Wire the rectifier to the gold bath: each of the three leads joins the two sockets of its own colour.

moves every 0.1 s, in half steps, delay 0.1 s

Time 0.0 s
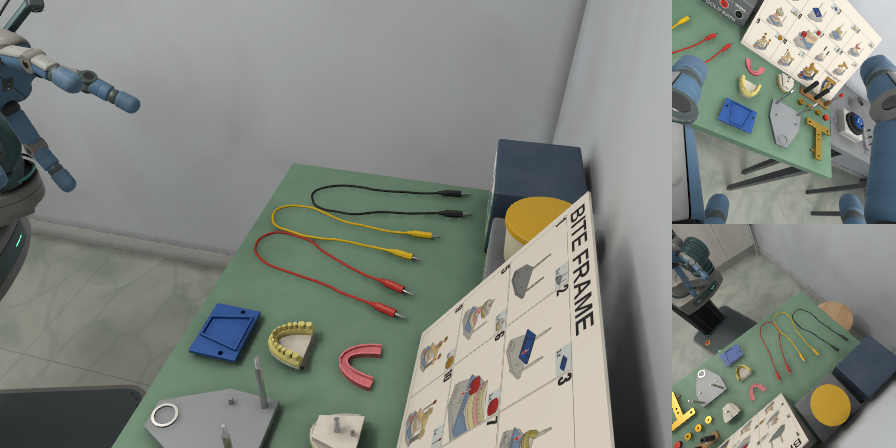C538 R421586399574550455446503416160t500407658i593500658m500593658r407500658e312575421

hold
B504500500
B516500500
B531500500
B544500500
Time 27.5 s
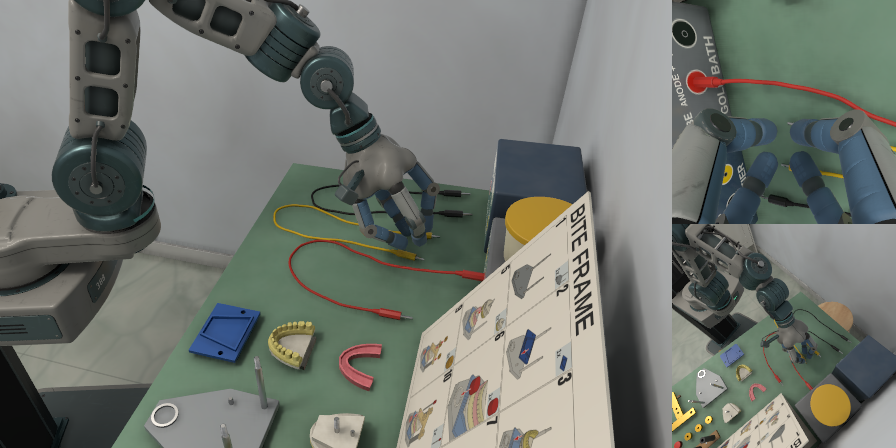C538 R526641420545588483469533589024t500478658i521500658m500521658r478500657e437544424

R494532506496504502500
R496528502
R498520499
R498510499
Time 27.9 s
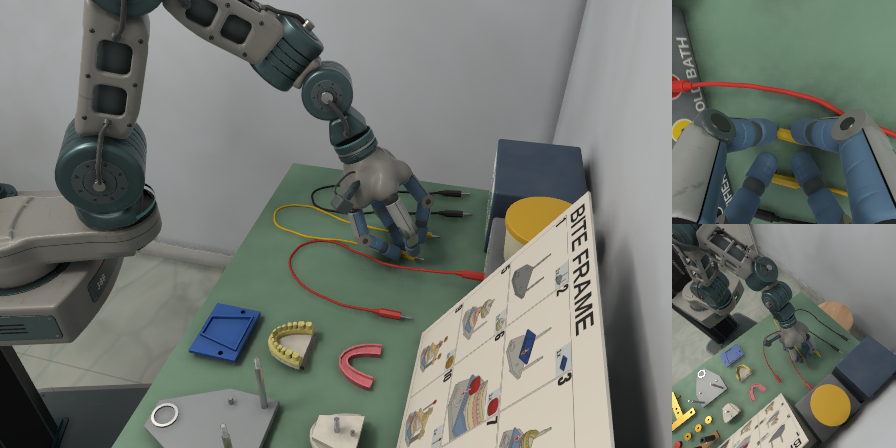C538 R525647421543588481471534589025t500478658i522500658m500522658r478500657e440546427

hold
hold
R500500500t500495500i496500500m500496500r504500500
Ri493500500m500493500
Rt500496500
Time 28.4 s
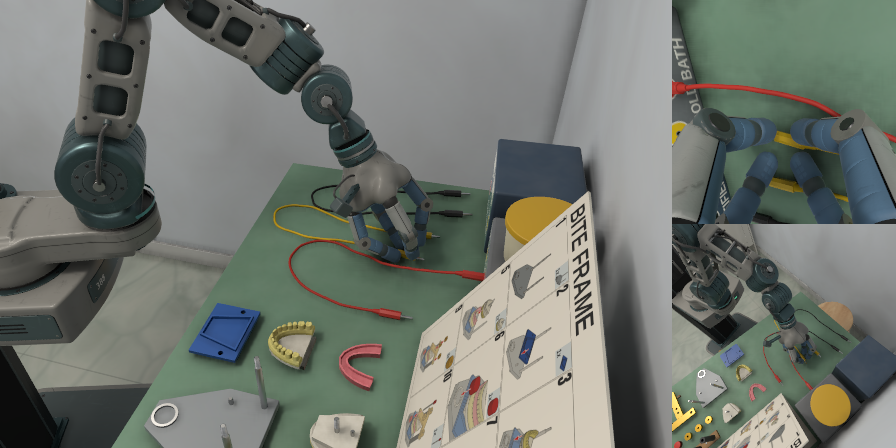C538 R525648421544588481471534589025t500476658i520500658m500520658r480500658e441546427

Ri493500500m500493500
Ri494500500m500494500
Ri492500499m500493500
Ri491500498m500493499
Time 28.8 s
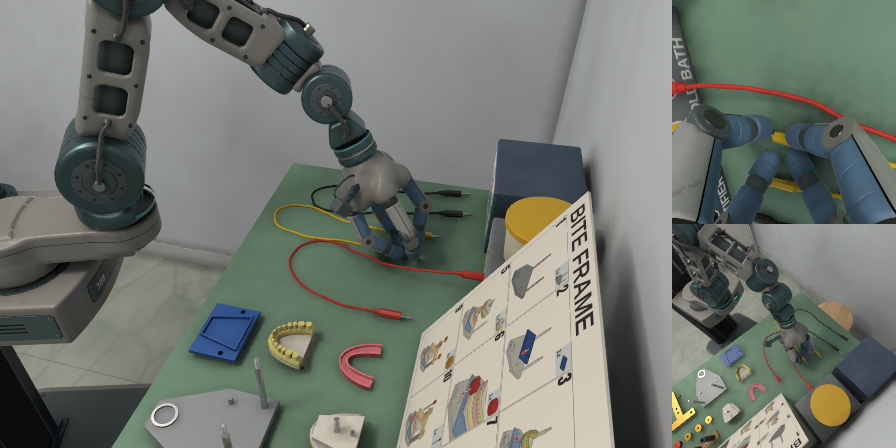C538 R525648422544588481471534589022t500474658i515500659m500515659r482500657e441546427

Ri489500496m500490497
Ri488500494m500489495
Ri492500495
Ri495500496m500494496
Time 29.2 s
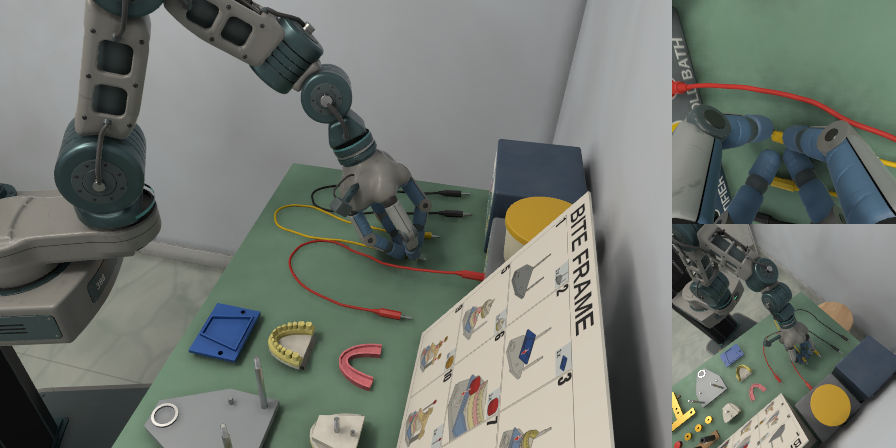C538 R525647422544588481471534589020t500474658i512500659m500512659r482500657e441546427

hold
hold
R500494500
R500486500
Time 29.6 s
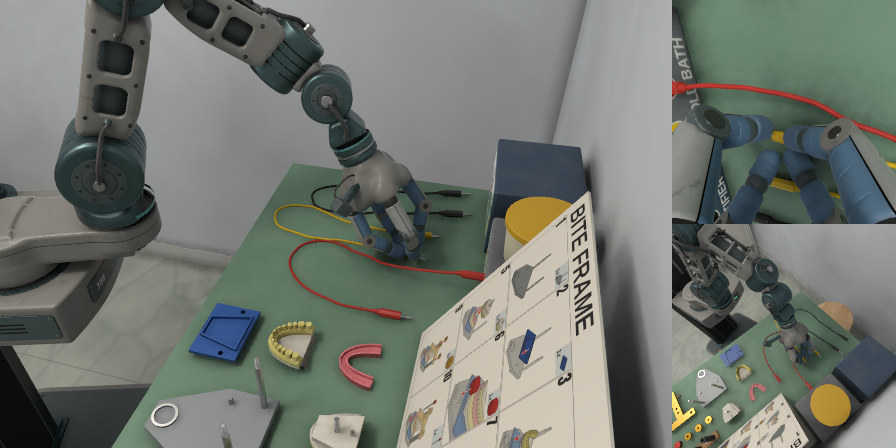C538 R525648421544588481471534589020t500474658i513500658m500512658r482500657e441546427

R501474498501498498500
R502468494504494498500
R513462487505492496500
R528460482504490493500
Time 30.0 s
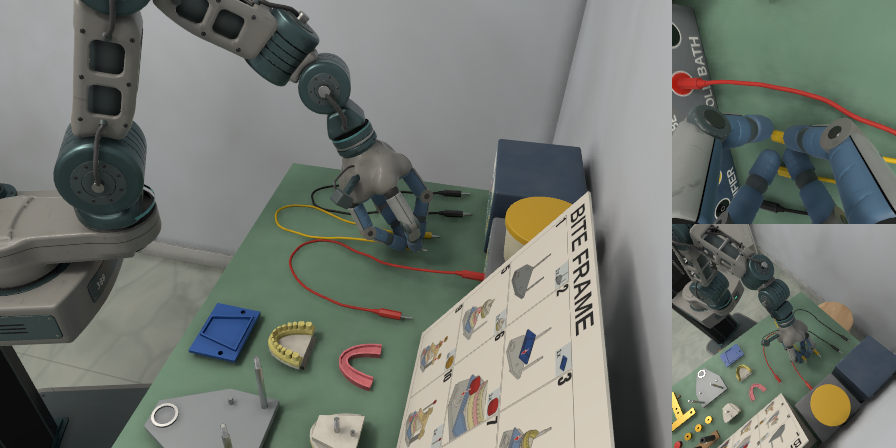C538 R525642421545588483469533589020t500474658i513500658m500512658r482500657e438545425

R540472478504490493500
R547486476505490496500
R540498478505492496500
R530502486503494495500
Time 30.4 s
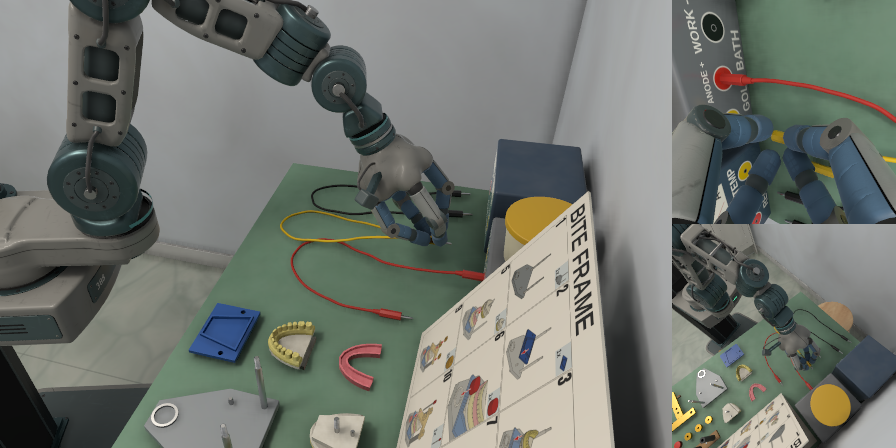C538 R534637417549587489464531588020t500474658i513500658m500512658r482500657e439545420

R516502494
hold
hold
hold
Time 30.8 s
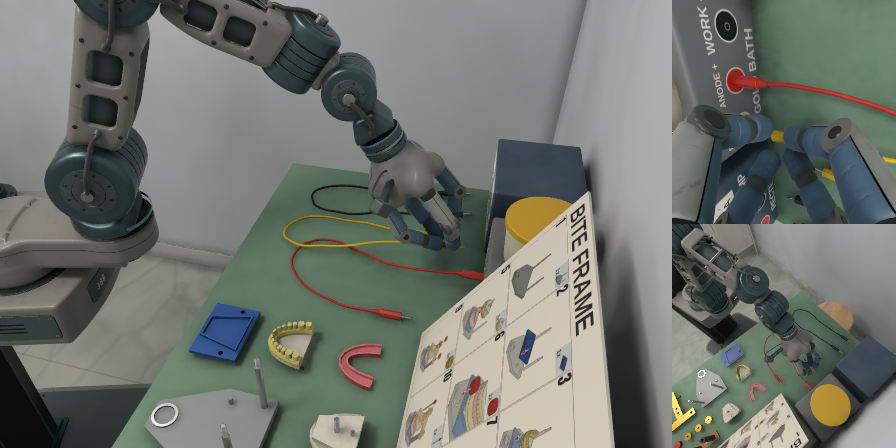C538 R537638415551586491463531588020t500474658i513500658m500512658r482500657e442546418

R511504498500498500500
R523508494500496500500
R530508491
R529506492500498500500
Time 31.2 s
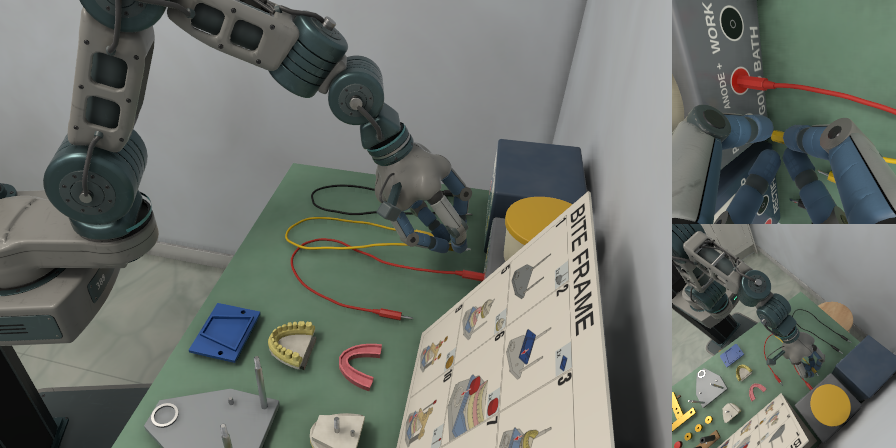C538 R540639414551586492461531587020t500474658i513500658m500512658r482500657e444547417

R523504494
R519502493
R516498494
R514498497
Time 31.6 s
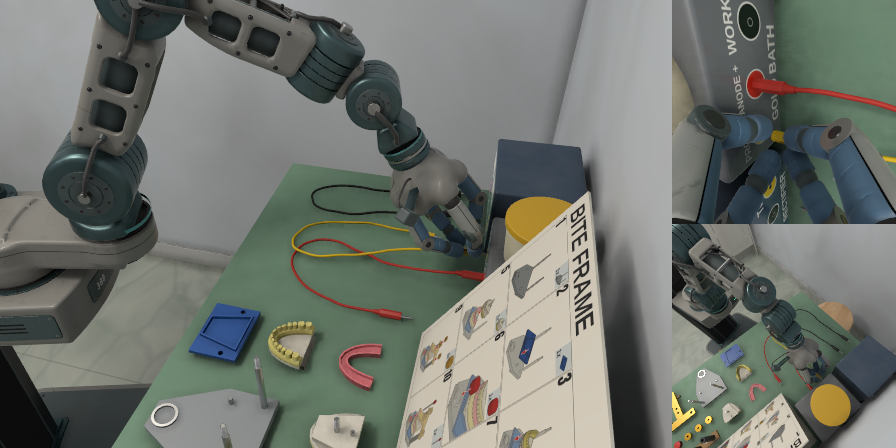C538 R545639413551586492461531587020t500474658i513500658m500512658r482500657e448549417

hold
Ri498500499m500499499
Ri497500499m500498498
Ri496500498m500497497
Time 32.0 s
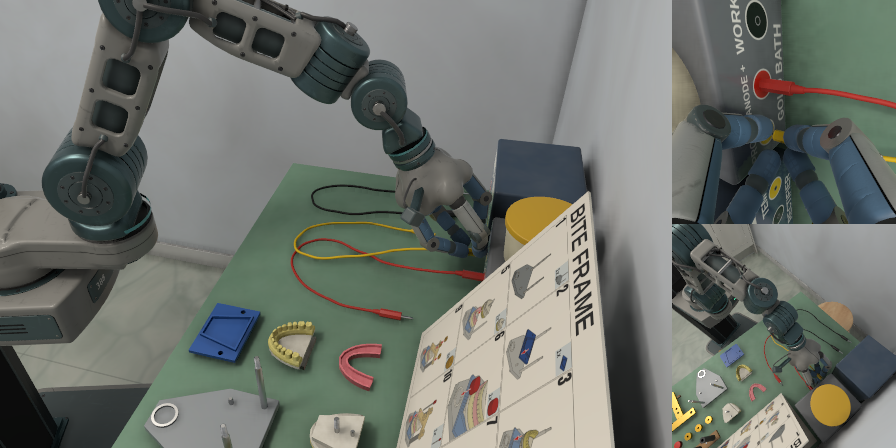C538 R546639413551586492461531587020t500474658i513500658m500513658r482500657e449549416

Ri507500500m500507500
Rm500507500
R500500500m500507500
Ri507500500m500507500
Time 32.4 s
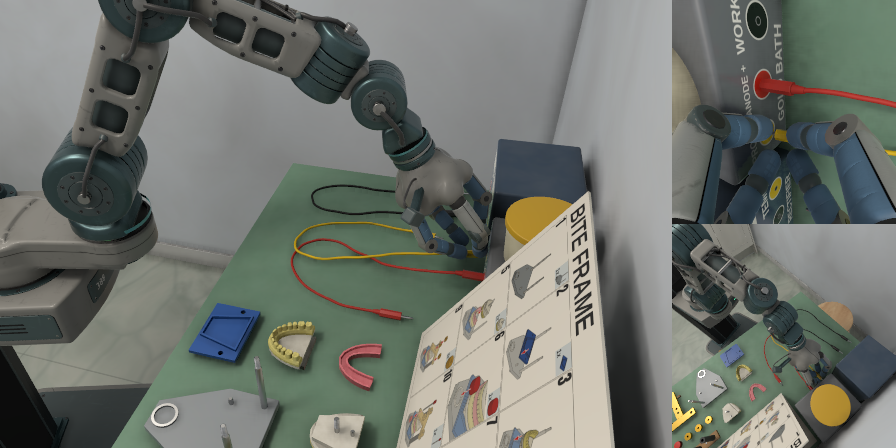C538 R546639413551586492461531587025t500474658i518500658m500518658r482500657e449549416

Ri507500499m500507499
Ri507500499m500507499
Ri507500499m500508500
Ri506500500
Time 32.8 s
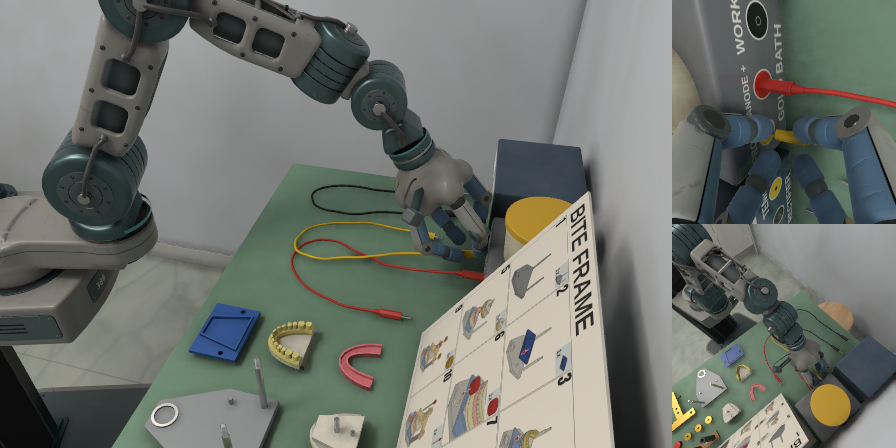C538 R546639413551586492461531587033t500474658i525500657m500525657r482500657e450549416

hold
hold
R492504502494500491500m500501500
R484508506489502481500
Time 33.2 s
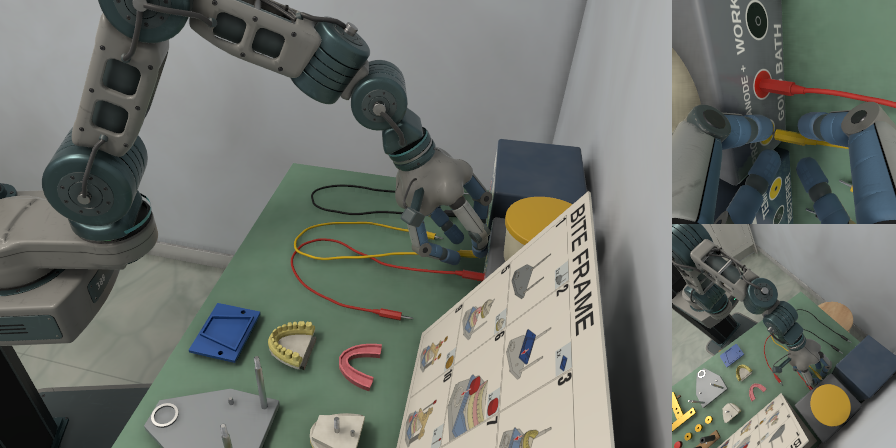C538 R546639413551585492461531587037t500474658i530500657m500530657r482500657e450549416

R480510509485502476500
R483514508484502473500
R488516504485502476500
R491514506488502478500
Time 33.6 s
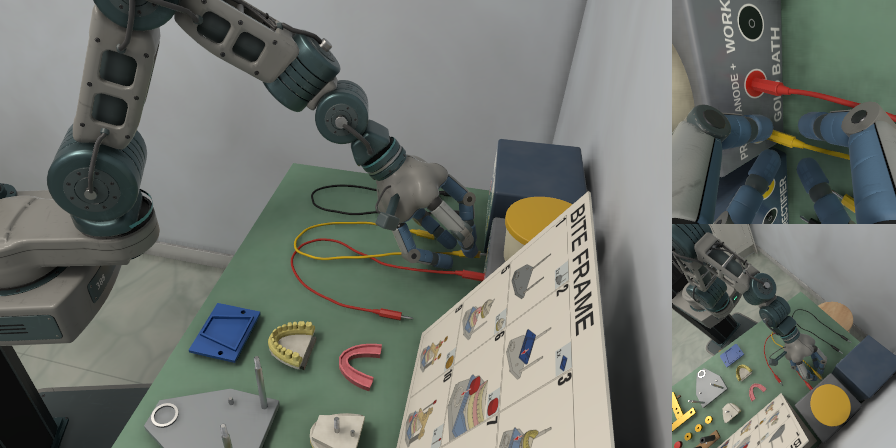C538 R543642414566574483469546583038t500474658i530500657m500530657r482500657e446548421

R496508502492502487500
R497504501496500495500
hold
hold
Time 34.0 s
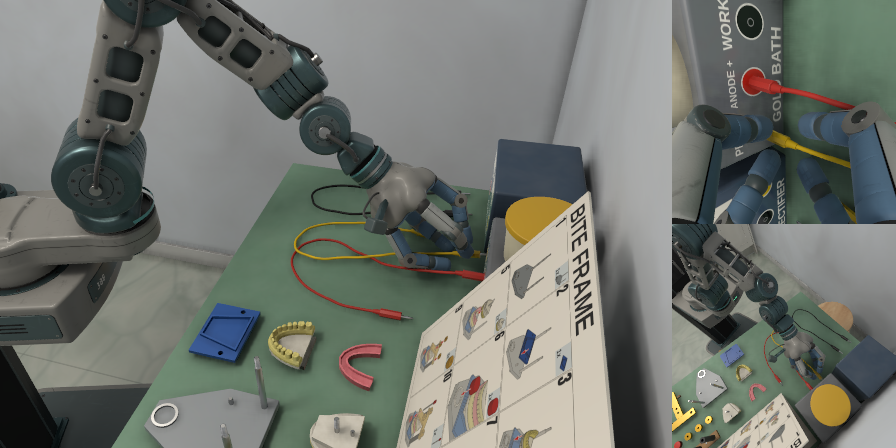C538 R542643414571567480474553581038t500474658i530500657m500530657r482500657e446548424

Ri493500501m500493501
hold
hold
Ri493500501m500493501
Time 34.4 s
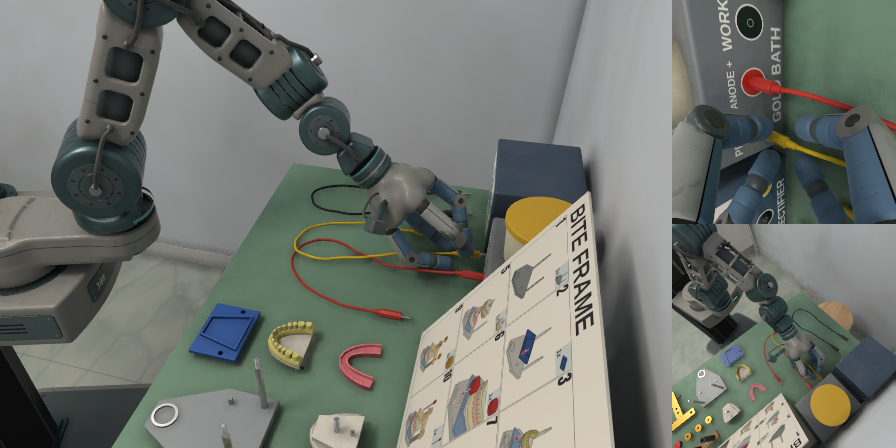C538 R542643414571567480474553581033t500474658i525500658m500525658r482500657e446548424

Ri493500500m500493500
Ri493500500m500493500
Ri492500499m500492499
Ri491500498m500491498
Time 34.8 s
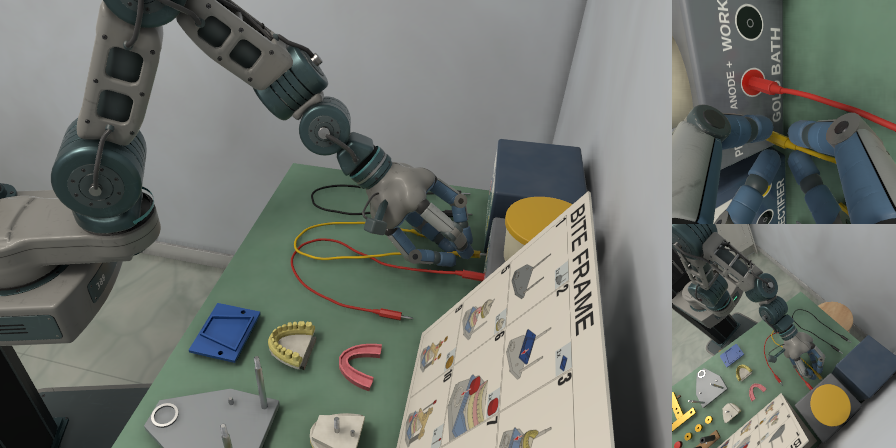C538 R542643414571567480474553581025t500474658i518500659m500518659r482500657e446548424

Ri491500498m500490498
Ri490500497m500490497
Ri489500496m500490497
Rm500488495
hold
R504494498i489500495m500489495
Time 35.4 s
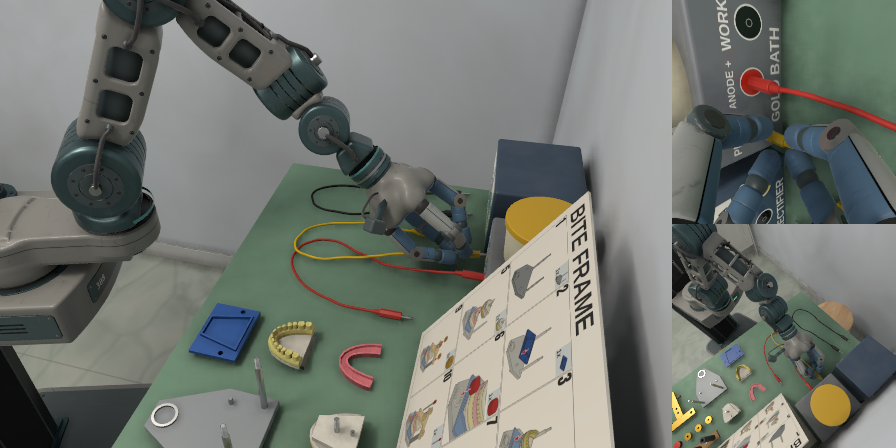C538 R542643414571567480473553581021t500474658i514500659m500514659r482500657e446548424

R504492498
R504490498
R507490497
R509492497
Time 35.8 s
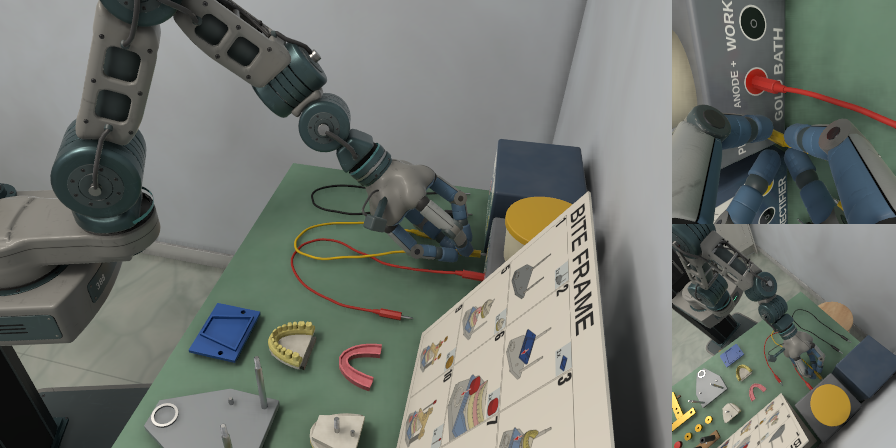C538 R542641414571567480473553581021t500474658i514500659m500514659r482500657e445548424

R512496496
R513498494
R516498494
R516498494
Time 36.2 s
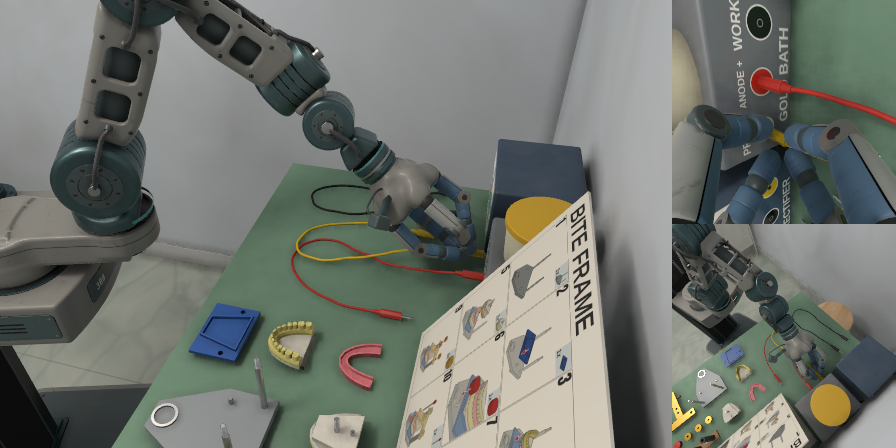C538 R543641414571568480473552581021t500474658i514500659m500514659r482500657e446548424

R518498495
R518498495
R520498494
R522500492
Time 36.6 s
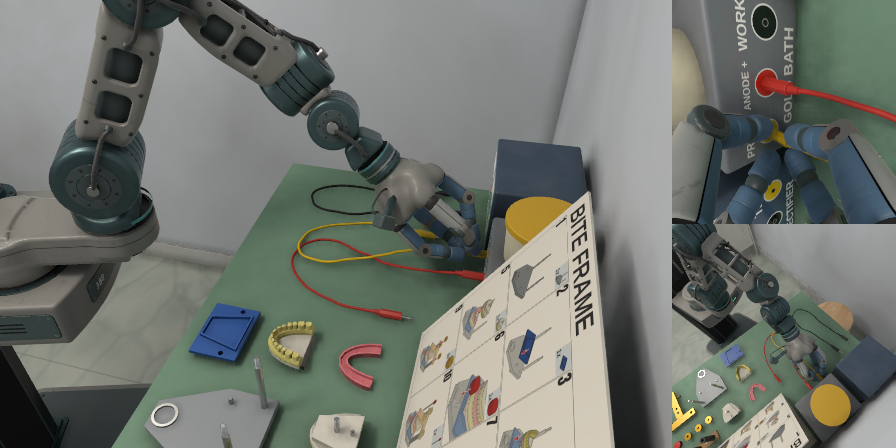C538 R545641413571568480473552581022t500474658i514500659m500514660r482500657e447548423

R520500494
R515500495
R509500497
R504500498
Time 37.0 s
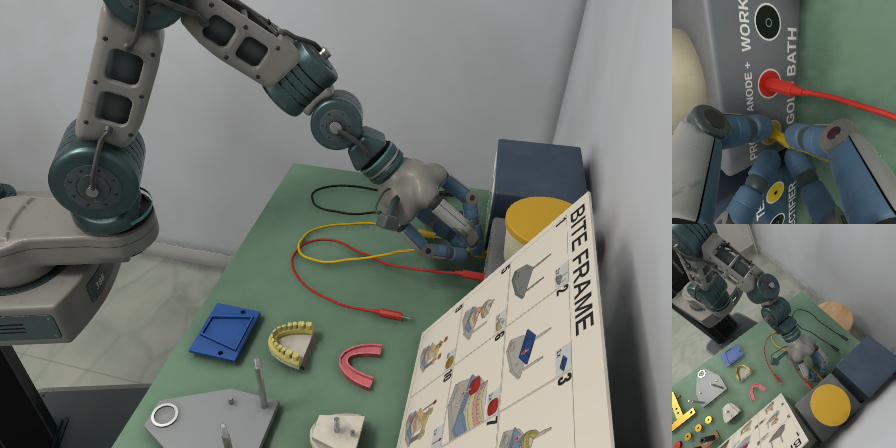C538 R546641413570568480473552581022t500474658i514500660m500514660r482500657e447549423

R500500500
R497500501
hold
hold
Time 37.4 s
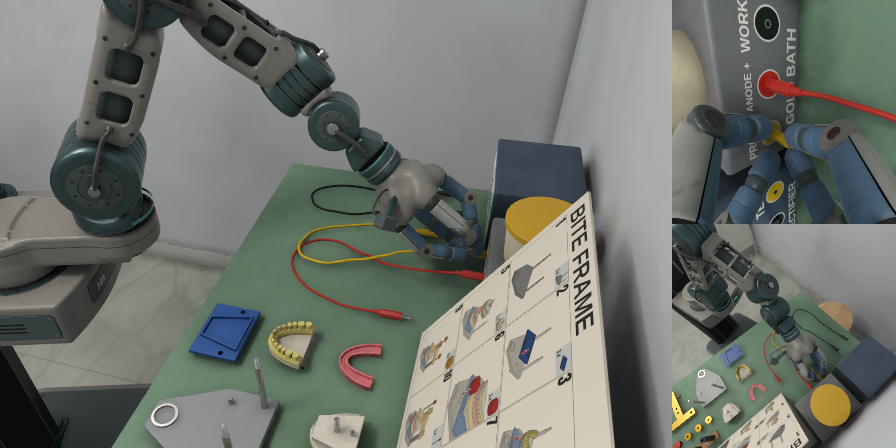C538 R545641413571567479474553581022t500474658i514500660m500514660r482500657e447548423

hold
Rt500505500i505500497m500505497r496500500
Ri510500497m500510497
R500498500t500504500i511500497m500511497
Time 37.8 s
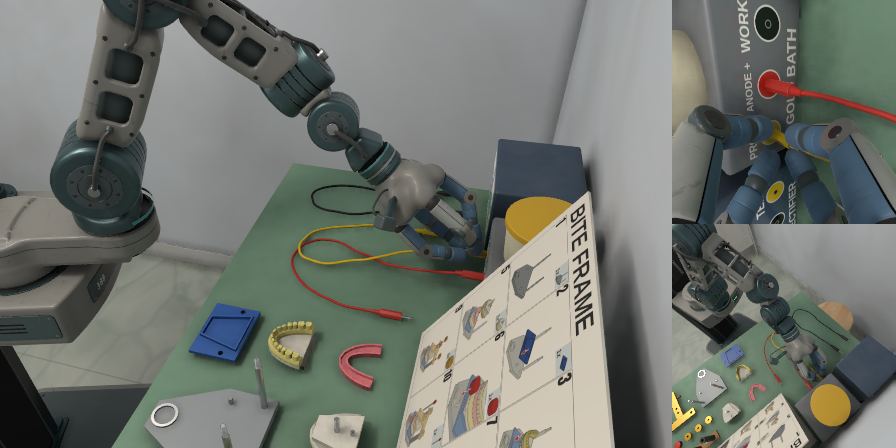C538 R545641413571567479474553581021t500476658i516500658m500516659r481500657e447548423

R499494502m500508498
R497484501i502500500m500501500
R495472504502502504500i498500501m500498501
R487462516502504511500
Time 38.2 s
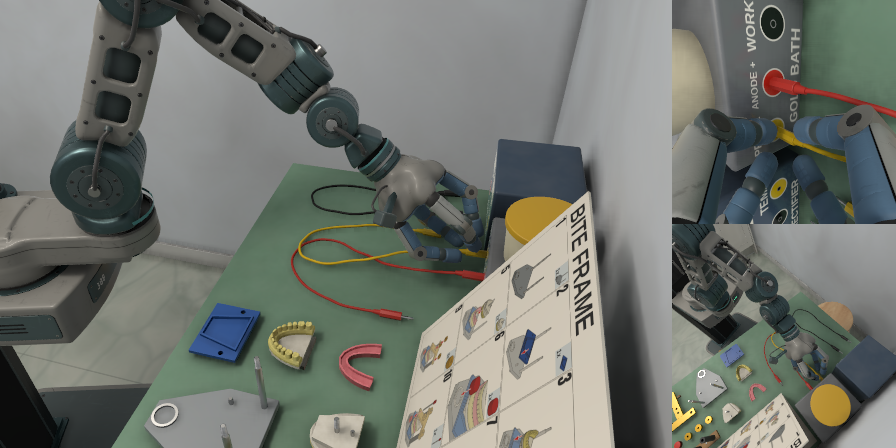C538 R545638413571567479473553581027t500478658i524500657m500524656r478500657e446548423

R483458534506504516500
R471466563507504519500
R463478583508504522500
R458494594506504523500
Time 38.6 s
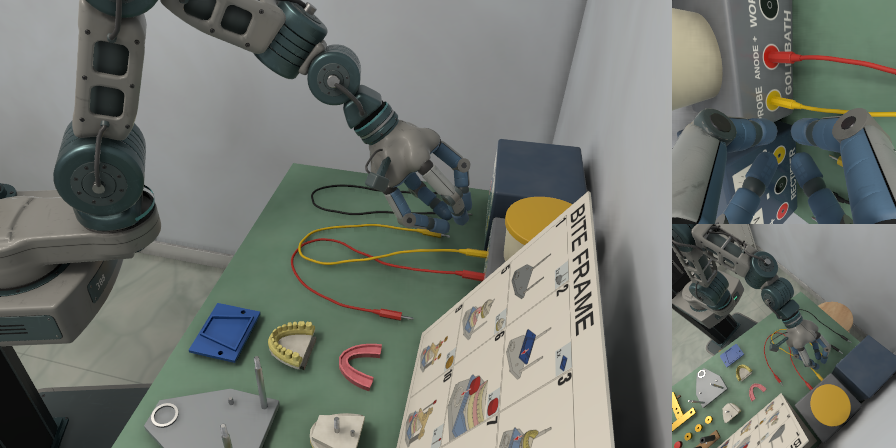C538 R540631423562576481470546584025t500478658i522500657m500522657r478500657e439545425

R461508589506506523500
R472514570508506522500
R480512549505504518500
R489508524503502509500
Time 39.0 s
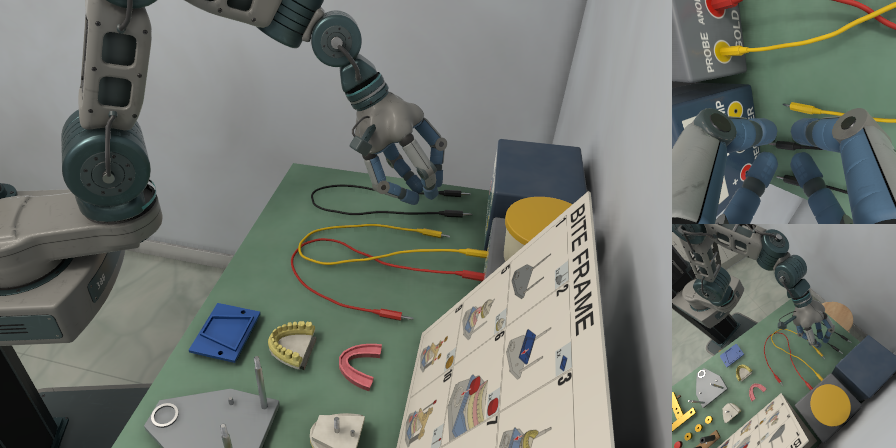C538 R532633439549586482467537587025t500478658i522500657m500522657r478500657e438546433

R496504509502500504500
hold
hold
hold
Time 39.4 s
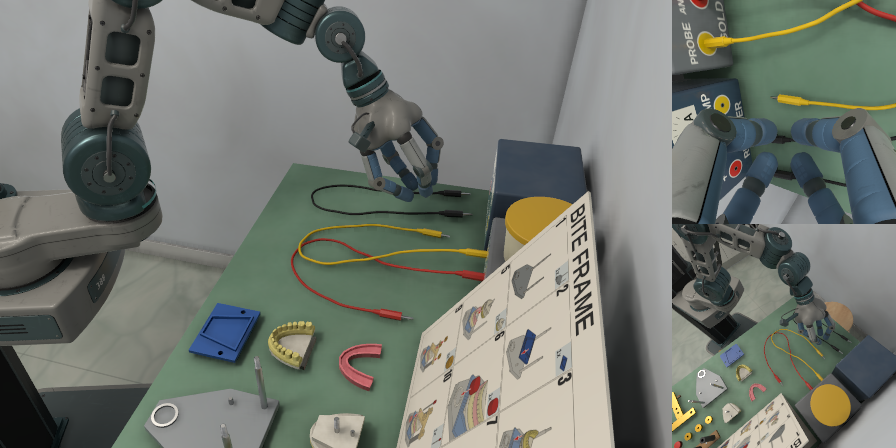C538 R531633441546587483466535587025t500478658i522500657m500522657r478500657e439546435

hold
R513514484
R524530470
R528544464500498500500
R524546470
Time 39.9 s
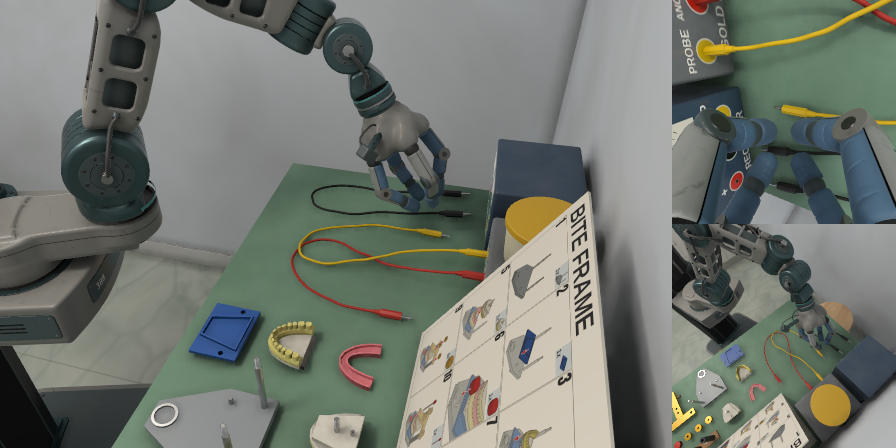C538 R534638438546587483466535587025t500478658i522500657m500522657r478500657e442547434

R514542483
R505536492
R500526500500498500500
R499518502
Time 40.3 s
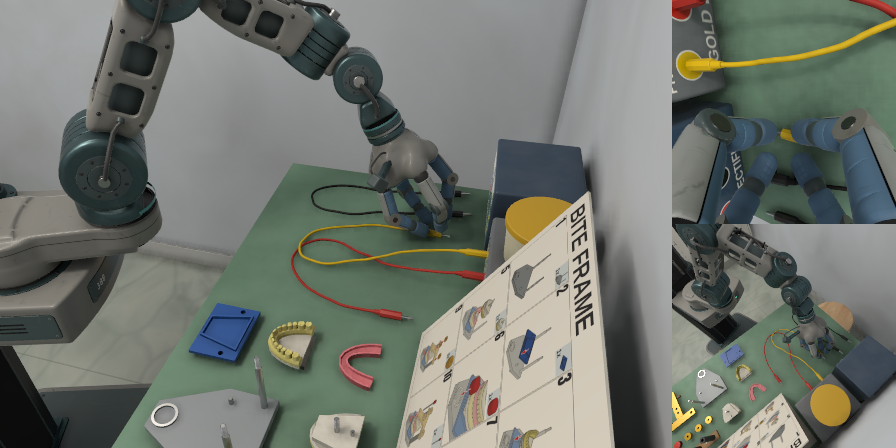C538 R537646434546587484465535587025t500478658i522500657m500522657r478500657e448550433

R500510500
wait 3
R500498500
hold
hold
